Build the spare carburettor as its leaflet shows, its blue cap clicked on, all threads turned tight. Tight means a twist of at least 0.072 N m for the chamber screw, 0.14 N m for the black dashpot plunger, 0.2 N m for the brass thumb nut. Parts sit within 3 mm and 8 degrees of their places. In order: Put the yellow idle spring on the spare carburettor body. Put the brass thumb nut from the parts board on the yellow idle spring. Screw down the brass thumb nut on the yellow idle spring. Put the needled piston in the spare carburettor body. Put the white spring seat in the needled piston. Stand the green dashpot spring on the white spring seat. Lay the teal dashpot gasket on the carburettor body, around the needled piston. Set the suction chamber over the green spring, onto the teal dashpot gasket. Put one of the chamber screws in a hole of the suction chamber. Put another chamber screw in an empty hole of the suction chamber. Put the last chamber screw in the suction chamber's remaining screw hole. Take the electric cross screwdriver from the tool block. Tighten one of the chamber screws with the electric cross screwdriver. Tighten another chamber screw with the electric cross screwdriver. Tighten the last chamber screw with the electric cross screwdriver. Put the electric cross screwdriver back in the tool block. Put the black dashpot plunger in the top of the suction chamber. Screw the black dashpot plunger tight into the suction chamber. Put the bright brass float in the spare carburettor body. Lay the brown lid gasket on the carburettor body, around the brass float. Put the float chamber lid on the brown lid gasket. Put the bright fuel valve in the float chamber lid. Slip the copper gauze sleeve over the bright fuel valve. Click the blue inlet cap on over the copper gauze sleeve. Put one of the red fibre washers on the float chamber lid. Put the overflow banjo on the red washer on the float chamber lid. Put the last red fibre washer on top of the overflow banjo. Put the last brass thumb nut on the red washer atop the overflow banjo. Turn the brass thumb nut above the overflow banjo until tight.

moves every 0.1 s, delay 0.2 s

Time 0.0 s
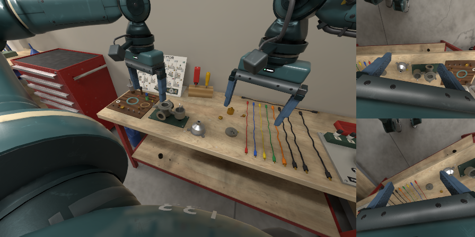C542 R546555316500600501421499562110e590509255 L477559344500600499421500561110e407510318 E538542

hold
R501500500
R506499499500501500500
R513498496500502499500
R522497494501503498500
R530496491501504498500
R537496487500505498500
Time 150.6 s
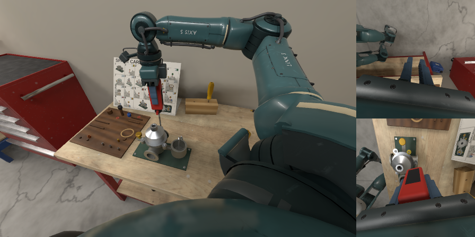C543 R481571352501600500503500600042e555522345 L386563240500600500416500554016e383527167 E458542

hold
R500507500
hold
hold
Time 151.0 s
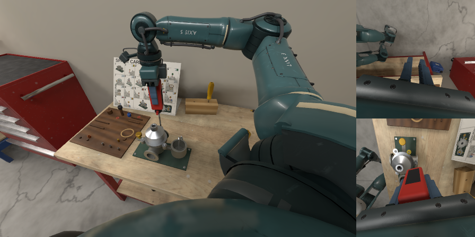C543 R481571352501600500503500600042e555522345 L386563240500600500416500554016e383527167 E458542

hold
hold
hold
hold
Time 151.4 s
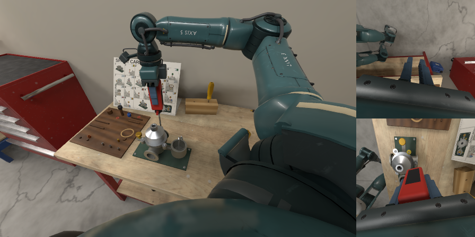C543 R481571352502600500503500600042e555522345 L386563240500600500416500554016e383527167 E458542

hold
hold
hold
hold
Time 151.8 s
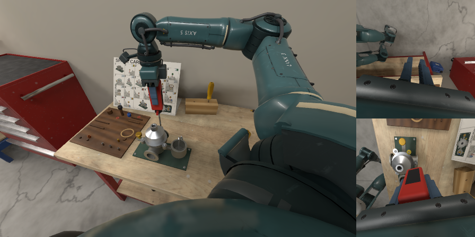C543 R481571352502600500503500600042e555522345 L386563240500600500416500554016e383527167 E458542

hold
hold
hold
hold
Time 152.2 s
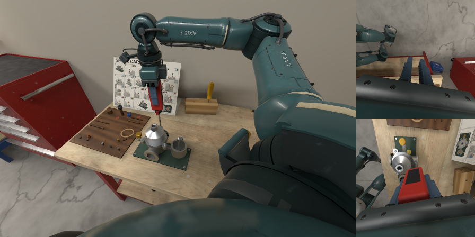C543 R481571352501600500502500600042e555522345 L386563240500600500416500554016e383527167 E458542

hold
hold
hold
R500505500
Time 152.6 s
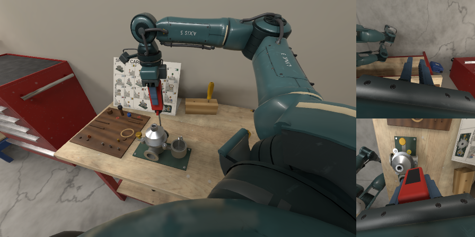C543 R481571352501600500502500600042e555522345 L386563240500600500416500554016e383527167 E458542

hold
hold
hold
R500503500
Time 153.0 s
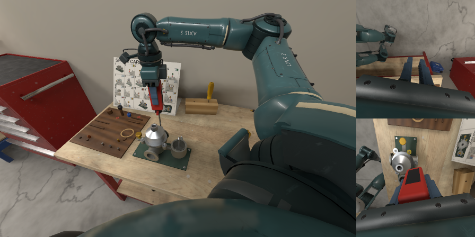C543 R481571352501600500500500600042e555522345 L386563240500600500416500554016e383527167 E458542

R500500500500502501500
R500499500
R500497500500501500500
R500490500
R500480500
R500464497
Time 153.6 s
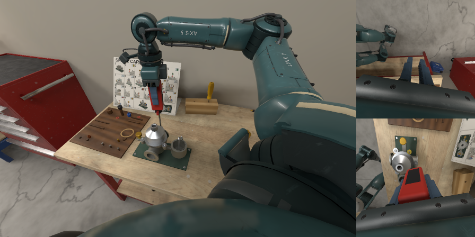C543 R481571352501600500499500600042e555522345 L386563240500600500416500554016e383527167 E458542

R501448491
R504458479
R507472473e505487494
R509491466e508492495
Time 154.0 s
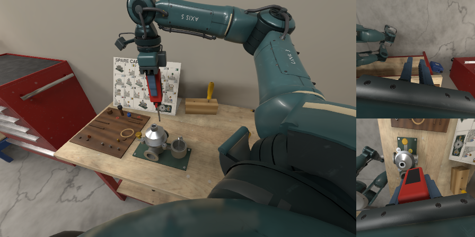C543 R481559350501600500501500600042e554518344 L386563240500600500416500554016e383527167 E458542

R509510461e510500498
R508524466e508506500
R506531474e506509502
R504528485e504508502
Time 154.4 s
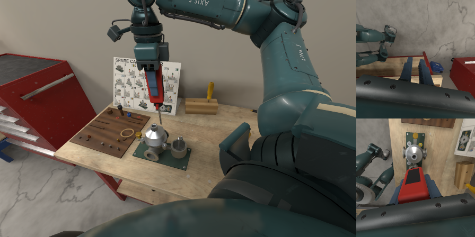C543 R485554336501600501501499600042e557514342 L386563240500600500416500554016e383527167 E458542

R501520495
R500511499
hold
hold
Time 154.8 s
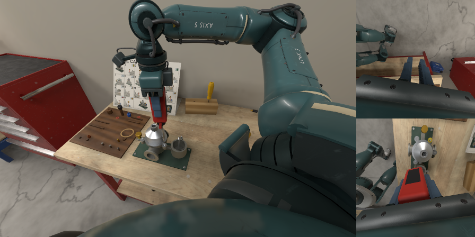C543 R486566329501600500501500600042e559518343 L386563240500600500416500554016e383527167 E458542

hold
R500503500
R501507500
R501508500
R500506500
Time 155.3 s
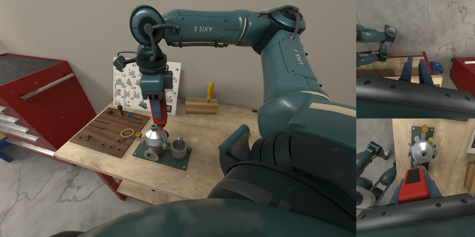C543 R486567329501600500501500600042e559518343 L386563240500600500416500554016e383527167 E458542

R500504500
R500504500
R500506500
R500507500
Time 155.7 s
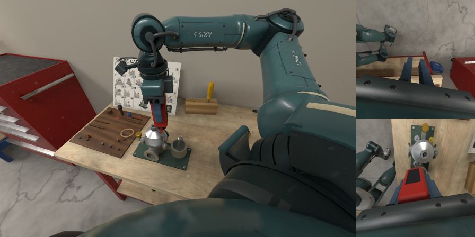C543 R486570329501600500501500600042e559520343 L386563240500600500416500554016e383527167 E458542

hold
hold
R500507501
hold
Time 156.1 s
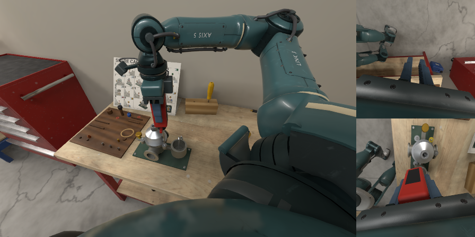C543 R486570329501600501500499600042e559520344 L386563240500600500416500554016e383527167 E458542

hold
R500507500
hold
R500507500
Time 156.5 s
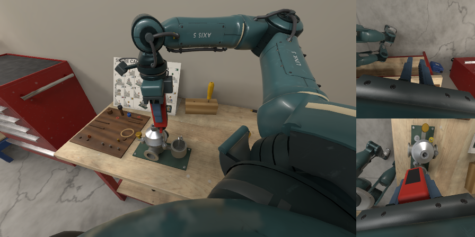C543 R486570329502600500501500600042e559520344 L386563240500600500416500554016e383527167 E458542

hold
hold
R500507501
hold
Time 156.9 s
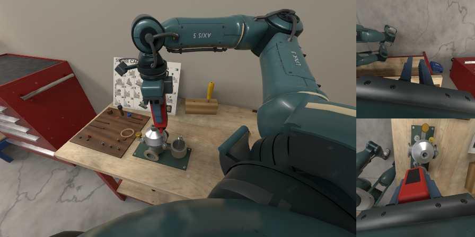C543 R486570329502600501501499600042e559520344 L386563240500600500416500554016e383527167 E458542

hold
R501507500500500501500
hold
R500507500
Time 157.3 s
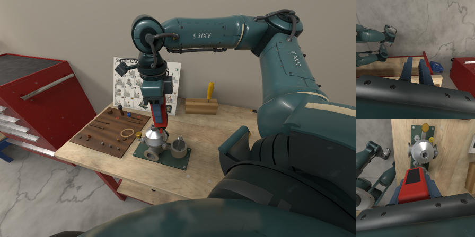C543 R486570329502600500500500600042e559520344 L386563240500600500416500554016e383527167 E458542

hold
hold
R500507501
hold
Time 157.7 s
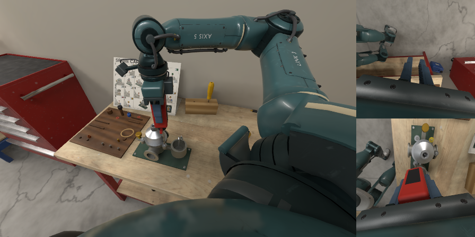C543 R486571329501600501500499600042e559520344 L386563240500600500416500554016e383527167 E458542

hold
R500507500
hold
hold
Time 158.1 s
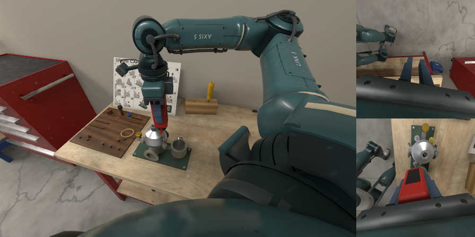C543 R486571329501600500500500600042e559520344 L386563240500600500416500554016e383527167 E458542

hold
hold
hold
hold
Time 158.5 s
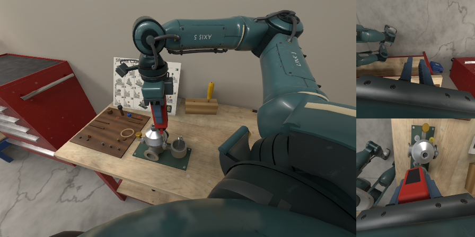C543 R486571329501600501500499600042e559520344 L386563240500600500416500554016e383527167 E458542

hold
hold
hold
hold
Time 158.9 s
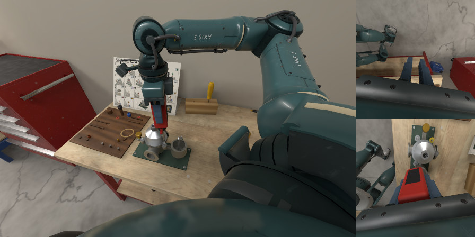C543 R486571329501600500499500600042e559520344 L386563240500600500416500554016e383527167 E458542

hold
hold
hold
R500503501
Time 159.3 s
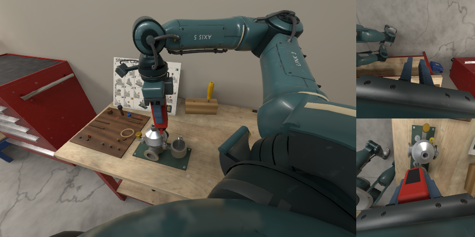C543 R486571329501600501499499600042e559520344 L386563240500600500416500554016e383527167 E458542

R500501501500501500500
R500499501500500500500
R500497500500499500500
R500488500
R500477501
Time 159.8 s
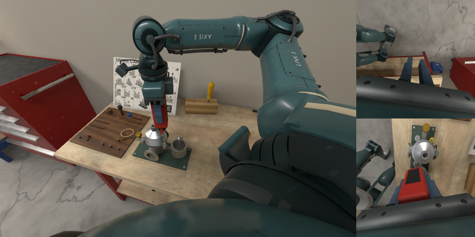C543 R486571329501600500499500600042e559520343 L386563240500600500416500554016e383527167 E458542

R503469508
R508468518
R514478531
R518491542500501500500e518506496
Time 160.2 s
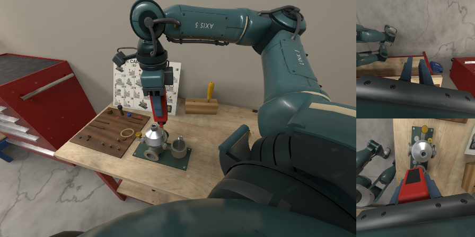C543 R487563330501600501498499600042e560518343 L386563240500600500416500554016e384527167 E458542

R520501546e519508496
R521507546500501500500
R521510546500502500500
R520510547
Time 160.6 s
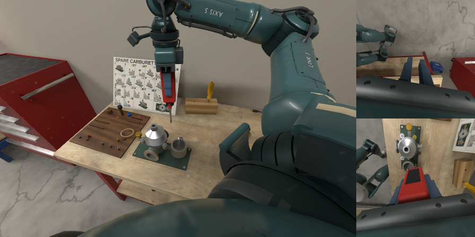C543 R494557347501600500499500600042e567520341 L386563240500600500416500554016e383527167 E458542

R520510547501501500500
R520510546
R520510546501501500500
R520510547
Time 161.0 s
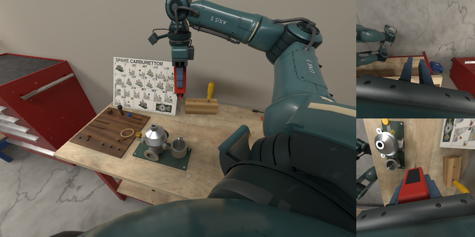C543 R504562367501600500501500600042e571525341 L386563240500600500416500554016e383527167 E458542

R519510547501501500500e493499503
R519510547
R519509547501501500500
R520510546
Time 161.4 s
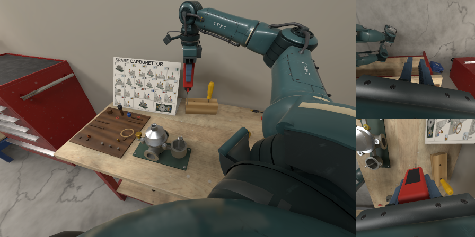C543 R513567387501600500503500600042e570527341 L386563240500600500416500554016e383527167 E458542

R519510546501501500500
R517512542
R510516527
R503518511501500499500
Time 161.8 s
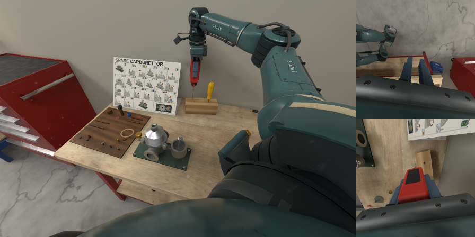C543 R522571407500600500504500600042e561527345 L386563240500600500416500554016e383527167 E458542

R500512503
hold
hold
hold
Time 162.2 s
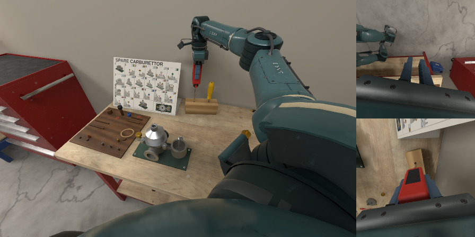C543 R525578415501600500505500600042e556530346 L386563240500600500416500554016e383527167 E458542

hold
R500503499
R501507498
R501510499
R501511500
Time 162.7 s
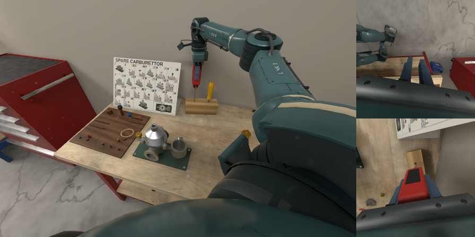C543 R525580414501600500504500600042e556530347 L386563240500600500416500554016e383527167 E458542

R500516500
R500521499
R500524499
R500525500
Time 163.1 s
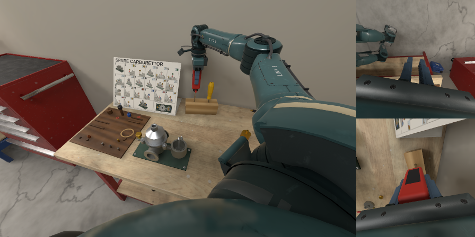C543 R525586414501600500504500600042e557533347 L386563240500600500416500554016e383527167 E458542

R500519500
R500512500
R500505500
hold
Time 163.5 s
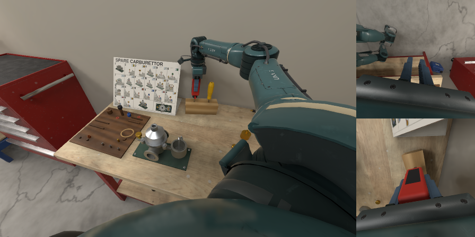C543 R525596414501600500505500600042e558537347 L386563240500600500416500554016e383527167 E458542

hold
R500501499500500500516
hold
hold
hold
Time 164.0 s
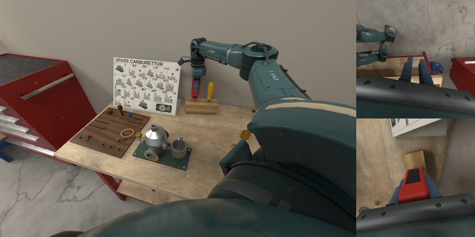C543 R525597414501600500505499600042e558537347 L386563240500600500416500554016e383527167 E458542

hold
hold
R500490500 L493506503500496500525
R500478501 L485512507500492500500
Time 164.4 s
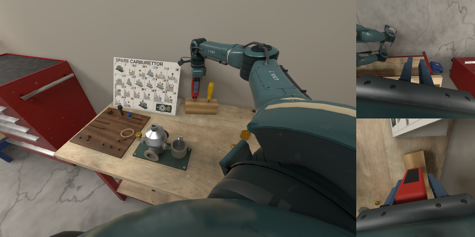C543 R525597414501600500505500600058e558537347 L386563240500600500416500554016e383527167 E458542

R499467501 L475520511500487500500
R499461500 L468526513500483500500
R498458498e496480498 L465530515500481500500
R497460493 L464530516500481500500
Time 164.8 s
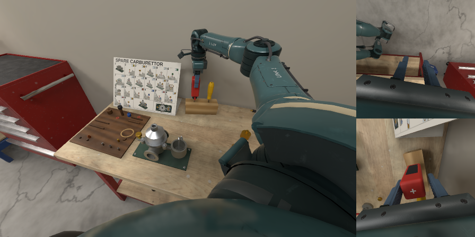C543 R525586415501600500505500600058e558534347 L378570243500600500409500540039e382528169 E458542

R494470479 L463530516501480500500
R490482463 L464530516501480500500
R488489454 L464530515500480500500e495502521
R486493451 L463530516500480501500
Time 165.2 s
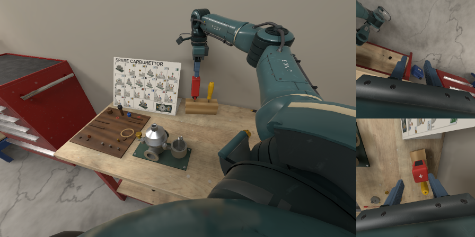C543 R523571408501600501504499600058e560527345 L362583250500600500401501512041e380530176 E458542

R485495451499500501500 L463529516500480501500
R485495451 L464530516501481500500
R486495450 L464530516501481500500
R485494450 L465528515500481501500
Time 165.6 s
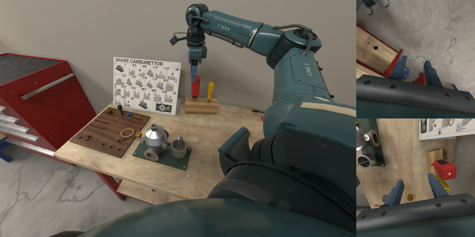C543 R517567387500600501504499600058e573528341 L347596257500600499402500483041e377532187 E458542

R485494451 L473522512500485501500
R486494451e504496497 L481516509501490501500
R486495451e502494498 L490508505501495500500
R486495453
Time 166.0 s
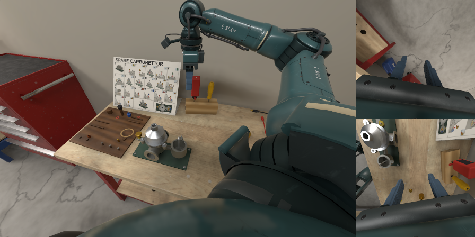C543 R510565366500600501504499600058e578529338 L334607263500600499409500459041e377538201 E458542

R489496462
R492497473 L500500500500500501500
R495499486
hold
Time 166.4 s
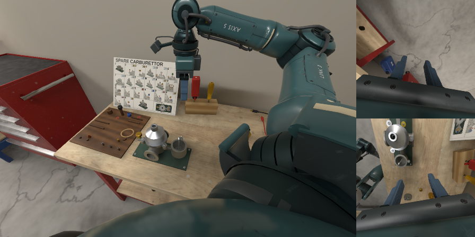C543 R505563348500600501504499600058e578527338 L332608264500600500410500457041e377540205 E458542

hold
R500500500
hold
B500501495
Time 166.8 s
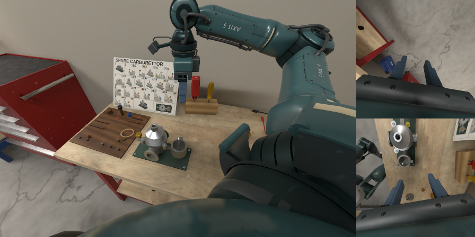C543 R504563346500600500504500600058e577526338 L332608264500600500410500457041e377540204 E458542

B501503487
B503504477
L500500500 B504506467
B505508459
B506509451
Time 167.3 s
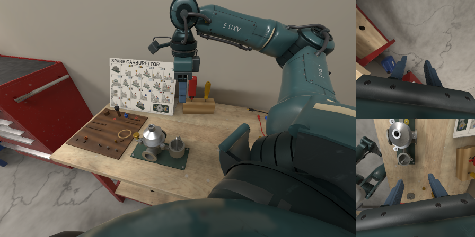C543 R505563346500600500504500600058e577526338 L332608264500600500410500457041e377540204 E458542

B507510444
B507511437
B508512431
B509513427
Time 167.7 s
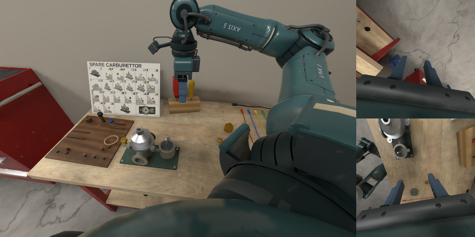C543 R505563346500600500504500600058e577527338 L332608263500600500410500457041e377540204 E458542

B509514424
B509514421
B510514420
B510514420
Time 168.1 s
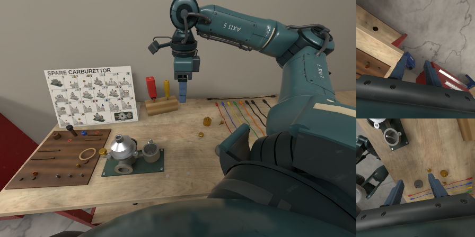C543 R505563346500600500504500600058e577527338 L332608263500600500410500457041e377540204 E458542

B509514421
B509514423
B509514427
B508513431
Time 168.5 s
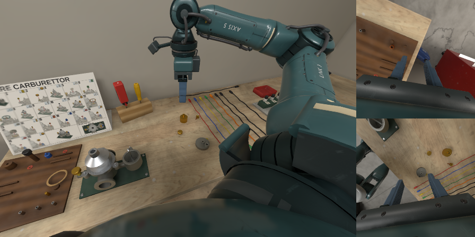C543 R505563346500600500504500600058e577527338 L332608263500600500410500457041e377540204 E458542

B507511437
B507510444
B506509451
B505508458
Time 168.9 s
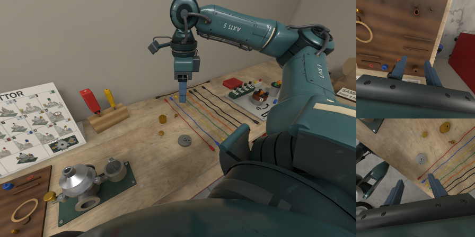C543 R505563346500600500504500600058e577527338 L332608263500600500410500457041e377540204 E458542

B504506467
B502504476
B501502486
hold
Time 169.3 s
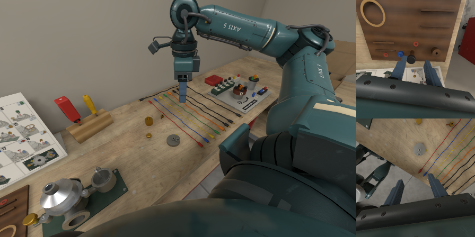C543 R505563346500600500504500600058e577527338 L332608263500600500410500457041e377540204 E458542

hold
hold
hold
hold
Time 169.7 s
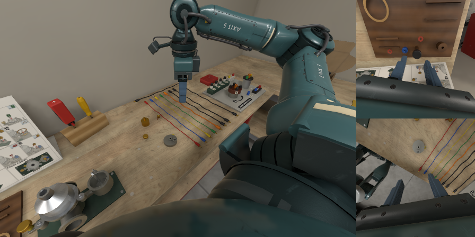C543 R505563346500600500504500600058e577526338 L332608263500600500410500457041e377540204 E458542

E510502
E534507
E567514
E599521
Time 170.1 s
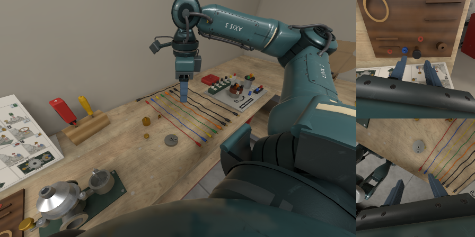C543 R507563346500600500507500600058e579526336 L333608267500600500409500459041e376540207 E460543

E621526
E630527
E622526
E599521
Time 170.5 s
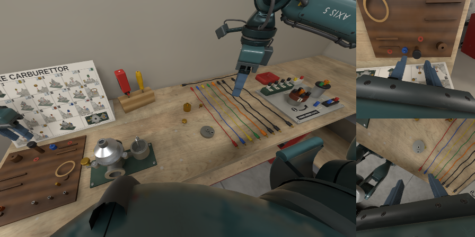C548 R554561334500600500547500588058e616525296 L363607333500600500400500500041e378538260 E484548

E563513
hold
hold
hold
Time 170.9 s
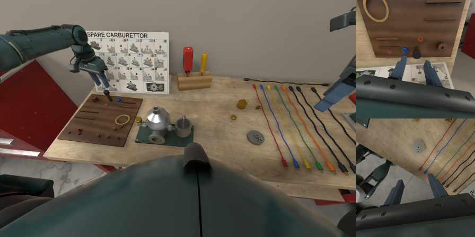C553 R590559305500600500578500563058e632523246 L414605380500600500408500539041e399536307 E507553

hold
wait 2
L498504499
L496508498500499500500
L496511499
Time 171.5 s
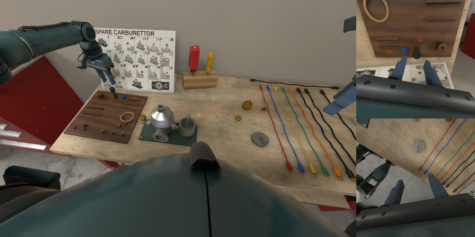C553 R592559303500600500579500561058e632523243 L418605382500600500409500541041e401536310 E508553

L499511500
L501507500
hold
L500500500
